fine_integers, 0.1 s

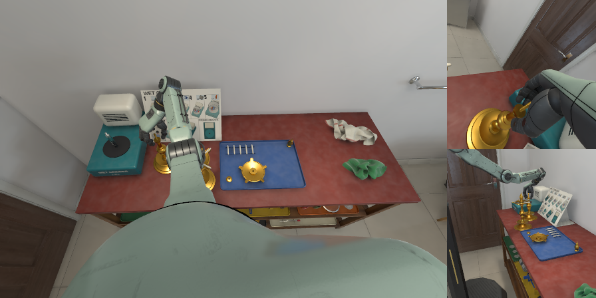R 705 45 214, -1 4 -100, -18 98 4, 36, tips 19 29 149, 31 83 150, 8 83 150, -13 48 79. Base. Head -23 57. Camera 94 -28 939, 50 -22 -84, -40 -92 0
70501,4474,21422,2810,-31237,-630,3572,1924,2853,14870,3094,8337,14985,812,8332,14973,-1336,4839,7925,0,0,0,-4096,9910

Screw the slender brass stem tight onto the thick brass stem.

70529,4451,21370,2754,-31234,-613,3564,1940,2862,14872,3098,8254,15000,810,8337,14969,-1340,4868,7878,1,-2,0,-4096,9910
